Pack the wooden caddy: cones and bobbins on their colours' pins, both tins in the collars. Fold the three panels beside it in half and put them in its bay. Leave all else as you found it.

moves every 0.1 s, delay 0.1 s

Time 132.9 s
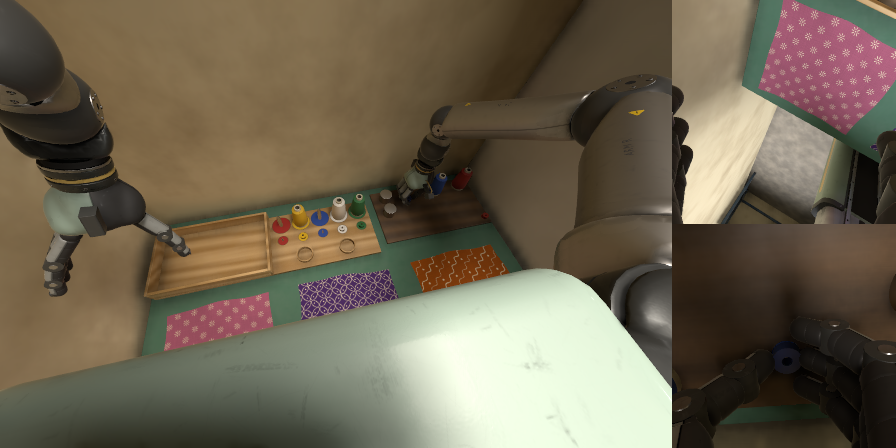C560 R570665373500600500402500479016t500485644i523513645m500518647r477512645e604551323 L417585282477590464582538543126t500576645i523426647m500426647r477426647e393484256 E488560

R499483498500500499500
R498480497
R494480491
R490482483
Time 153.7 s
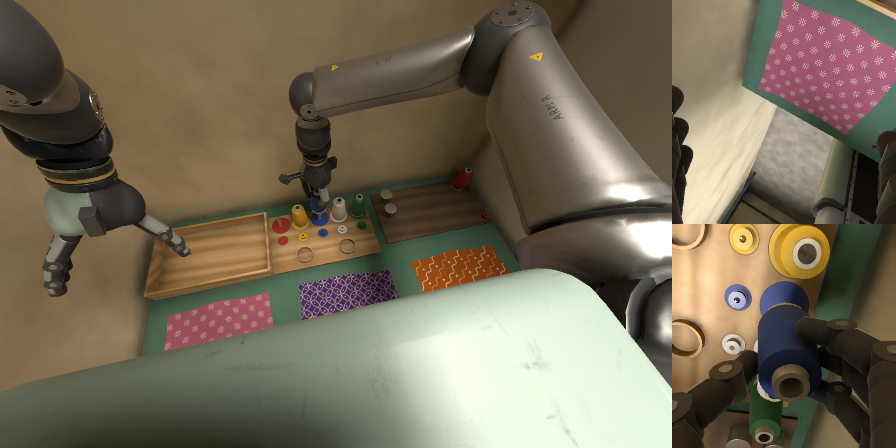C560 R489636352498600502453497588037t500475644i523517645m500530647r477518645e557537336 L417585282477590464582538543126t500576645i523426647m500426647r477426647e393484256 E488560

R501506499
R500506499
R500506499
R501506499
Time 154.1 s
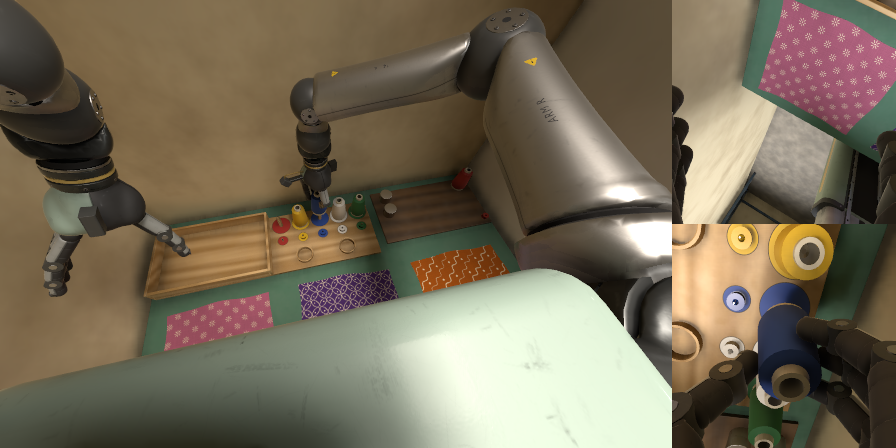C560 R489639352498600502453497588037t500475644i523517645m500530647r477518645e556538336 L417585282477590464582538543126t500576645i523426647m500426647r477426647e393484256 E488560

R501506500
R501506500
R500506499
R500506499e498500500
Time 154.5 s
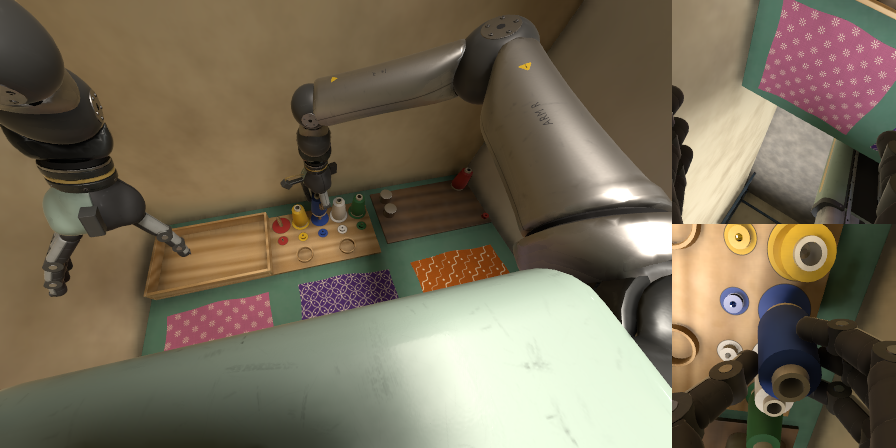C560 R489641352498600502453497588037t500475644i523517645m500530647r477518645e556540336 L417585282477590464582538543126t500576645i523426647m500426647r477426647e393484256 E488560

R501506499e499500500
R501505499e498501500
R500506498
R500506498
